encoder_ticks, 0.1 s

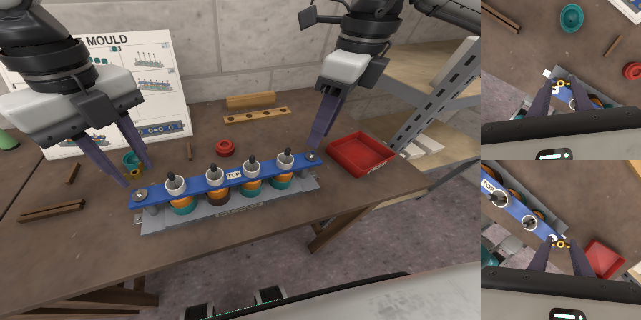R joints 111 53 -86 110 -70 105 -159, 398 -239 931, 0 0 -100, 62 -79 0, 40. L joints 119 39 -95 111 116 -95 117, 381 144 920, -1 0 -100, 71 -70 -1, 40. Torso joints 203. Base. Camera 147 -15 1171, 66 -13 -74, -19 -98 0
3316,2656,1074,3297,1251,3248,243,40,3398,2494,966,3310,3366,972,3382,40,203,0,0,2048

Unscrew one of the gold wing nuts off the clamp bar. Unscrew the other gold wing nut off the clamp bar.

3278,2657,1058,3231,1195,3230,192,31,3353,2479,928,3251,3305,1008,3421,31,203,0,0,2048
